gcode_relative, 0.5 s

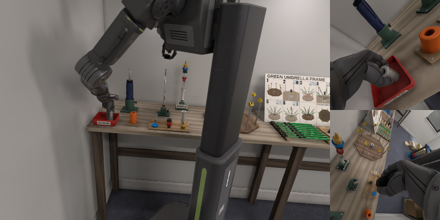R 332 -193 361, 21 6 -98, -94 -27 -22, 27, tips 13 20 105, 20 58 105, 5 60 106, -9 36 47, -18 35 42. L 502 57 50, 0 0 -100, -59 81 0, 26, tips 13 -18 105, 21 -56 106, 5 -57 105, -9 -35 47, -18 -35 43. Base. Camera -380 720 545, 56 -73 -39, -77 -63 6

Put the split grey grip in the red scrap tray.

T1 G91 G1 X0.0 Y0.0 Z0.0 A0.0 B0.0 C0.0 S12.0
T2 G91 G1 X0.6 Y0.6 Z2.1 A0.0 B0.0 C0.0 S28.5
T2 M100 (thumb) -1.1 20.7 5.1
T2 M100 (index) 2.1 -11.0 3.3
T2 M100 (middle) 0.0 -11.5 4.0
